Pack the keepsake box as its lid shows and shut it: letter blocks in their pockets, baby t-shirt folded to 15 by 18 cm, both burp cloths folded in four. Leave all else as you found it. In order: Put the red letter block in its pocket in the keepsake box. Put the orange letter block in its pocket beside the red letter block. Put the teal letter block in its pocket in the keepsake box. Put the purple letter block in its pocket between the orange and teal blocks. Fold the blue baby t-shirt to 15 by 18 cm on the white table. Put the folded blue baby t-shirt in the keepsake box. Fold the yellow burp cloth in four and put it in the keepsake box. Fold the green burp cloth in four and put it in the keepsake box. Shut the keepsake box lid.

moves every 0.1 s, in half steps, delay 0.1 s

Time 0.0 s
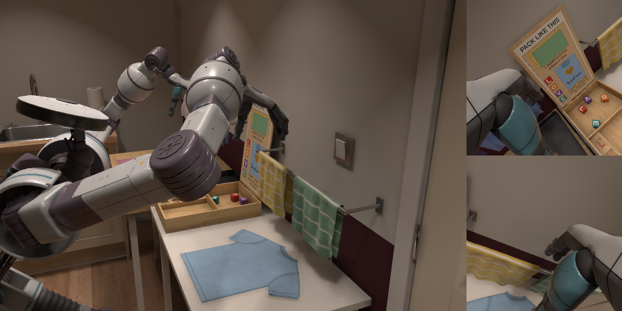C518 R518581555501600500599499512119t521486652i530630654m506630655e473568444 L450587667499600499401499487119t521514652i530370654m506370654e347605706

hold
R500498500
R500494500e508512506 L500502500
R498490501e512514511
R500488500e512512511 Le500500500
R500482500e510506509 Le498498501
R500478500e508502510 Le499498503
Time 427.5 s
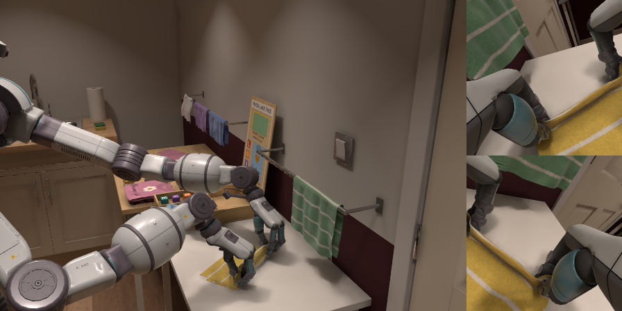C518 R502677505506600507591497459000t519547653i531562655m506563654e392633429 L524677540497600491424504564000t519450653i526434655m506437654e401619601

hold
L501500502
hold
R499500498
R501500497t506526489i498482492m501493496 L502498499t506474490i502519492m501508496
R505498496t504512495i499496498m500503499 L506498498t504489495i503507496m500498498
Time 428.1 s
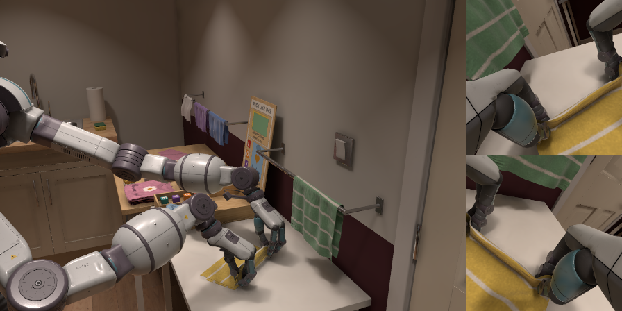C518 R503677505506600507591497459000t519547653i531562655m506563654e392633429 L525678540498600491424504564000t519450653i526434655m506437654e402619600

R510498492499500498500t503493499i499514500m500516500 L509498497t503509499i503489499m500484500
R513498489496500495500t503483500i499522500 L514500493496500495500t502520501i503483501
R515500488495500491500t503480501i499521500m500515500 L516500490495500491500t502523502i501482500m501484501
R516498492494498489500t501487502i500514500m500510501 L513500489495500491500t500514501m500490501
R516498490494498489500t500496501i500505500 L515498488495500491500t500504500i500496499m500494500
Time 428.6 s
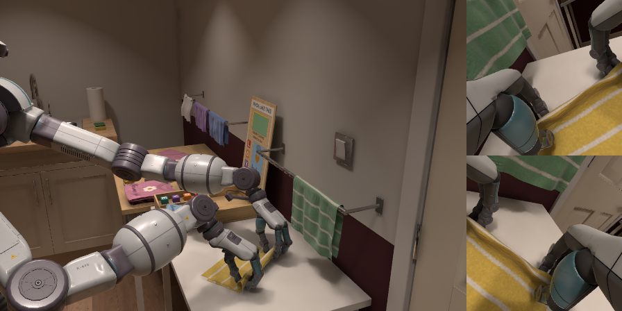C518 R505677503509599505591494459019t521538652i530578655m506578654e392633429 L527678538500599489424507564020t521462653i529421655m506422654e402618598

R516498490495500491500 L515500488495500491500
R516498490495500491500m500501500 L515498488495500491500
R516498490495500491500 L516496490495500491500
R516496490495500491500 L516496490495500491500
R514494491495500491500 L516494490495500491500
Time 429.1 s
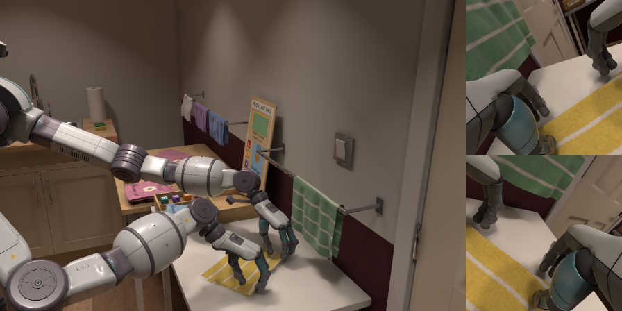C518 R509676500517599500590484460035t522530654i530586655m506586655e392633429 L531677535508599485425516564035t521470653i530414654m506414654e402619595

R514490491495500493500e505490496 L513490489495500491500
R512486492495500493500 L512486492495500493500
R511484494495500493500 L509486495495500493500
R507488495496500495500 L509486495496500495500
R507488495497500497500 L506490498496500495500
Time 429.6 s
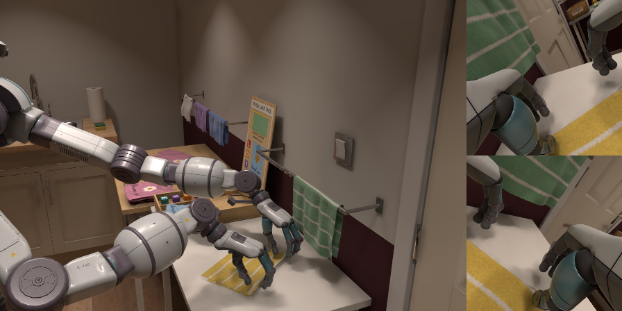C518 R513673498524597495589476461035t522530654i530586655m506586655e393632428 L536674532515597480426524563035t521470653i530414654m506414654e403618593

R505490496499500496500 L505490496
L502496499499500498500
hold
hold
hold
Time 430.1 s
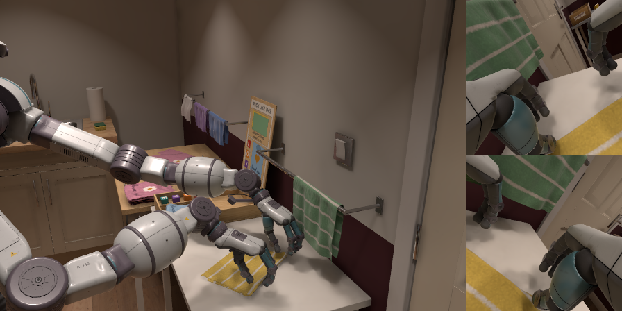C518 R515671497527596494588473461035t522530654i530586655m506586655e393631428 L537672532517596478427527562035t521470653i530414654m506414654e403619593

hold
R495480504 L495480504
R488460508 L486462509500498500500
R488448513500494500500 L474450516500494500500e484520563
R486454513499486504500 L462454519499486503500
R493464509502476506500e500472470 L457464521500478506500
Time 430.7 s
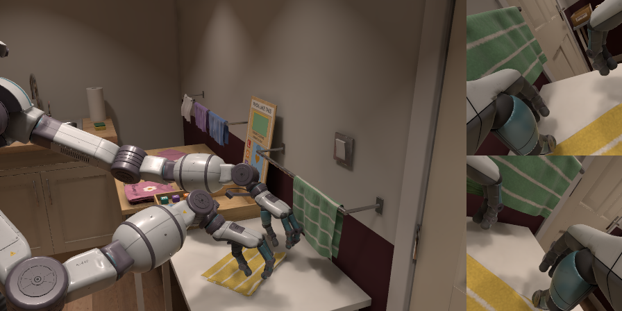C518 R513665498527596495589473463035t522530654i530586655m506586655e394630427 L534665533518596479426527561035t521470653i530414654m506414654e401621601

R499476504505468507500e496470463 L454476520501470508500
R503484503505464509500e494472464 L452486519501466508500
R502488506505464509500e496476470 L452490519501466508500
R505488509506464506500e497476473 L450488520501466508500
R506490511506464506500e498476477 L449490518501464510500
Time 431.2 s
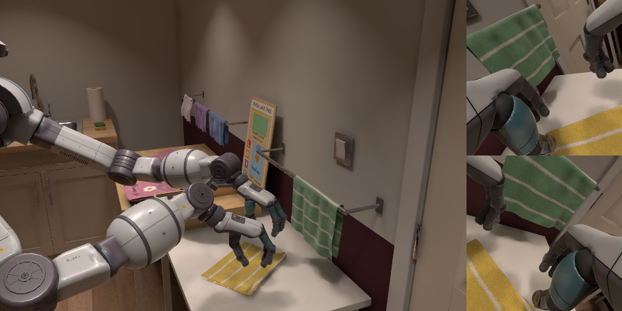C518 R512658501521598503597479488035t522530654i530586655m506586655e393623419 L522659539517597484411522539035t521470653i530414654m506414654e392630616

R506494511505464507500 L454494514501466508500
R506496511503464508500 L459498510498468507500
R506500513503464508500 L460500507498468507500
R508500516504462505500 L461502503498468507500
R508500516504462505500 L461502503498468505500
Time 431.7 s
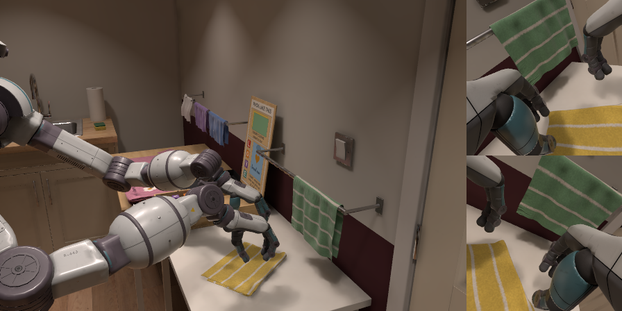C518 R513657504512599511597486519035t521530654i529586655m506586655e394617416 L509657543515598488402516509035t521470653i530414654m506414654e385638618

R510500516502464506500 L460502501498468505500
R508504516502464506500 L460502501498468507500
R508504518502464506500 L462506500498468507500
R508506518502464506500 L464508500498468507500e493514481
R508506518502464506500 L465510495498470507500
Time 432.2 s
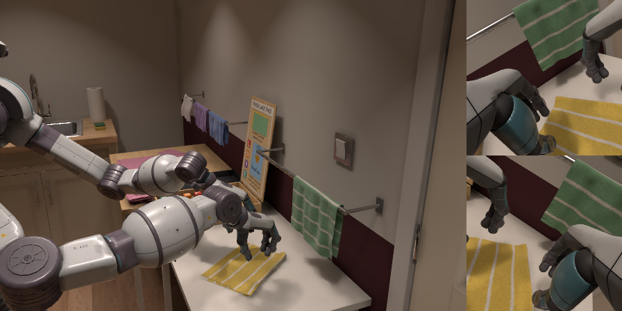C518 R514658509503599515586490551035t521530654i529586655m506586655e399613419 L499658545514598490403512480035t521470653i530414654m506414654e381645615

R507508521501464504500e527492535 L468510494499472504500
R505510521499464504500 L472512493499472504500
R506510523499464503500 L473514490501472502500
R506512523501464502500 L475514490501474502500
R506514523501464502500 L476518487499474503500
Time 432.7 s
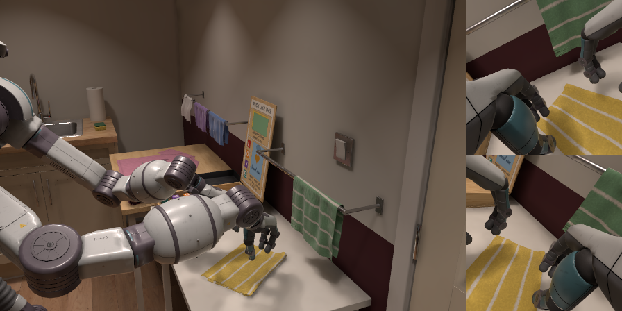C518 R516660515495599514565492576035t521530654i529586655m506586655e406612429 L490660544514599491412509454035t521470653i530414654m506414654e378650609

R506514523501464502500 L477516489499474503500
R505512521498468501500 L479516488501476502500
R504512518498474501500 L484512491501480502500
R503506514501480502500 L487508492500486500500
R503504508501486502500 L490506495500490500500
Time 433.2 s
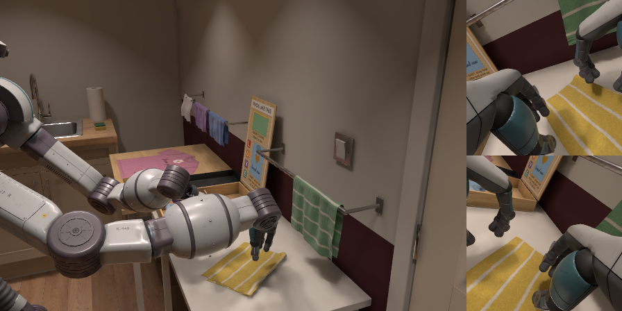C518 R517663520490599512541493591035t521530654i529586655m506586655e413612444 L485664541515599493423508437035t521470653i530414654m506414654e376653600

R501502504498492501500
R499502503 L499502498501498502500
hold
hold
R504506499 L508506497
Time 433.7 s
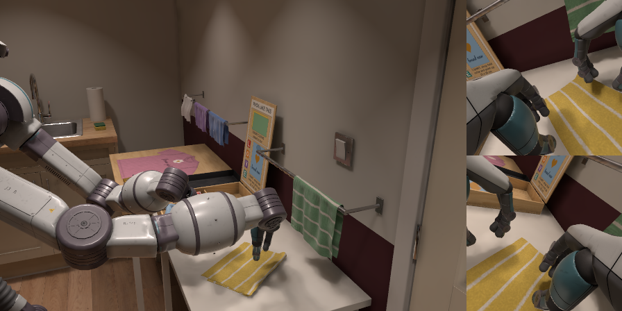C518 R517664521488599511532494594035t521530654i529586655m506586655e414610448 L484665541515599494427507432035t521470653i530414654m506414654e376654598

R506514498500502500500 L516514492e508494497
R508522499500504500500 L526522489498502501500
R508526499498504501500 L532524489
R508528499498504501500 L536526488
R508528499498504501500 L535526486
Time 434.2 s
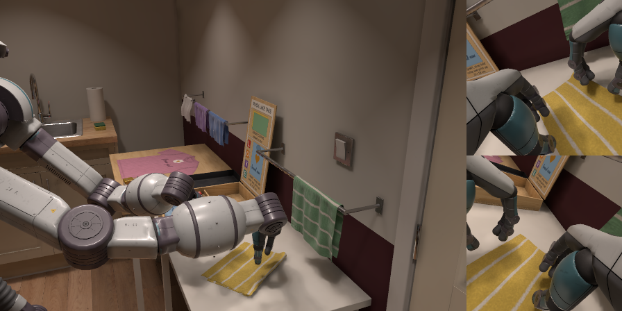C518 R518668521488599511534494594035t521530654i529586655m506586655e415612450 L488669538514599493426506433035t521470653i530414654m506414654e378653596

R508530499500504500500 L531530487498502501500
R509528501500504500500 L528532488
R506532498e502502512 L519532493
R502530499 L508528497
R500524500 L500524500
